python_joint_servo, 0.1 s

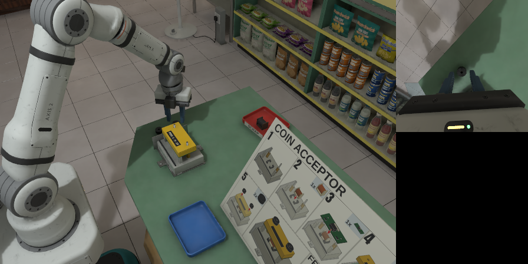R joints -20 28 109 0 43 -29, 530 175 38, 0 0 -100, 76 -65 0, 37. Torso joints 422. Base. Camera 195 -640 807, 33 64 -69, 87 -49 -4
arm.servo_j([-0.356, 0.492, 1.903, -0.003, 0.745, -0.501])
arm.gripper.move(0.037)
torso.move(0.422)
base.move(0.000, 0.000, 0.000)

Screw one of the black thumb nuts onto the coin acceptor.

arm.servo_j([-0.359, 0.501, 1.905, -0.003, 0.734, -0.472])
